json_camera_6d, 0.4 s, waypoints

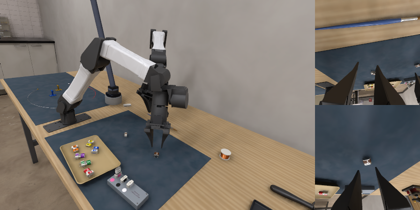R -2 147 638, -9 100 -1, 99 9 -8, 33. L -28 31 831, -37 93 7, 46 24 -86, 36. Camera 439, 8 -91 -41
{"right": {"position": [-0.002, 0.147, 0.638], "rotation": [0.077, 0.021, 0.997, 0.993, 0.090, -0.079], "gripper": 0.033}, "left": {"position": [-0.028, 0.031, 0.831], "rotation": [0.810, 0.285, 0.513, 0.456, 0.243, -0.856], "gripper": 0.036}}

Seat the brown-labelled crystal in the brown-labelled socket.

{"right": {"position": [-0.004, 0.177, 0.646], "rotation": [0.064, 0.020, 0.998, 0.990, 0.122, -0.066], "gripper": 0.033}, "left": {"position": [-0.028, 0.031, 0.830], "rotation": [0.809, 0.285, 0.514, 0.458, 0.241, -0.856], "gripper": 0.036}}
